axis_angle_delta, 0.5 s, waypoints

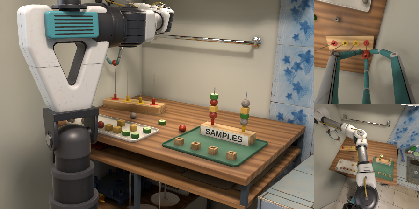R 651 -498 224, 0 0 -100, 100 1 0, 24, tips 0 -20 199, 16 9 199, -16 8 198. Base. Camera -958 381 501, 79 -56 -26, -57 -82 2

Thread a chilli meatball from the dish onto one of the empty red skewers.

position: 0.1 -0.1 -5.6; gripper: 0.9; thumb: 0.0 0.6 -0.1; index: -0.7 -0.6 -0.2; middle: 0.5 -0.6 -0.2
base: 0.0 0.0 0.0
